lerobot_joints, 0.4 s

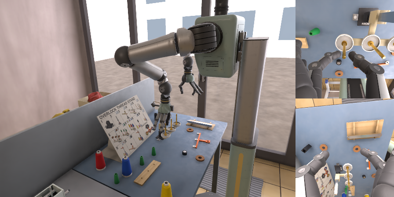R joints 91 69 -117 135 -71 -18 -26, 324 -303 247, 0 0 -100, -100 0 0, 69, tips 0 -44 145, 23 103 129, 0 43 147, -23 100 132. L joints 81 18 -123 119 -62 -24 -86, 321 82 154, 1 0 -100, -6 -100 0, 15, tips 0 17 145, 23 -91 137, 0 -16 146, -23 -93 137. Torso joints 928. Base. Camera -169 1039 701, 51 -80 -33, -85 -52 -5
{"right_j1.pos": 91.1, "right_j2.pos": 68.5, "right_j3.pos": -116.7, "right_j4.pos": 135.5, "right_j5.pos": -71.2, "right_j6.pos": -17.7, "right_j7.pos": -26.1, "right_grip.pos": 55, "right_thumb_x.pos": 0.0, "right_thumb_y.pos": -44.4, "right_thumb_z.pos": 144.8, "right_index_x.pos": 23.0, "right_index_y.pos": 102.5, "right_index_z.pos": 129.3, "right_middle_x.pos": 0.0, "right_middle_y.pos": 42.5, "right_middle_z.pos": 146.7, "right_ring_x.pos": -23.0, "right_ring_y.pos": 99.9, "right_ring_z.pos": 131.6, "left_j1.pos": 81.4, "left_j2.pos": 18.2, "left_j3.pos": -123.1, "left_j4.pos": 118.8, "left_j5.pos": -61.6, "left_j6.pos": -24.5, "left_j7.pos": -86.3, "left_grip.pos": 12, "left_thumb_x.pos": 0.0, "left_thumb_y.pos": 17.5, "left_thumb_z.pos": 144.7, "left_index_x.pos": 23.0, "left_index_y.pos": -91.4, "left_index_z.pos": 137.4, "left_middle_x.pos": 0.0, "left_middle_y.pos": -15.6, "left_middle_z.pos": 146.1, "left_ring_x.pos": -23.0, "left_ring_y.pos": -93.0, "left_ring_z.pos": 137.0, "t1.pos": 927.7, "forward.pos": 0.0, "left.pos": 0.0, "turn_left.pos": 0.0}

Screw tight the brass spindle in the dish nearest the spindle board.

{"right_j1.pos": 91.3, "right_j2.pos": 68.6, "right_j3.pos": -116.6, "right_j4.pos": 135.6, "right_j5.pos": -71.5, "right_j6.pos": -17.4, "right_j7.pos": -26.1, "right_grip.pos": 55, "right_thumb_x.pos": 0.0, "right_thumb_y.pos": -44.0, "right_thumb_z.pos": 144.8, "right_index_x.pos": 23.0, "right_index_y.pos": 102.0, "right_index_z.pos": 129.6, "right_middle_x.pos": 0.0, "right_middle_y.pos": 42.6, "right_middle_z.pos": 146.7, "right_ring_x.pos": -23.0, "right_ring_y.pos": 103.1, "right_ring_z.pos": 128.5, "left_j1.pos": 77.0, "left_j2.pos": 20.3, "left_j3.pos": -117.6, "left_j4.pos": 118.5, "left_j5.pos": -67.3, "left_j6.pos": -26.6, "left_j7.pos": -37.7, "left_grip.pos": 13, "left_thumb_x.pos": 0.0, "left_thumb_y.pos": 17.4, "left_thumb_z.pos": 144.7, "left_index_x.pos": 23.0, "left_index_y.pos": -101.5, "left_index_z.pos": 130.3, "left_middle_x.pos": 0.0, "left_middle_y.pos": -15.9, "left_middle_z.pos": 146.1, "left_ring_x.pos": -23.0, "left_ring_y.pos": -102.0, "left_ring_z.pos": 130.0, "t1.pos": 926.0, "forward.pos": 0.0, "left.pos": 0.0, "turn_left.pos": 0.0}
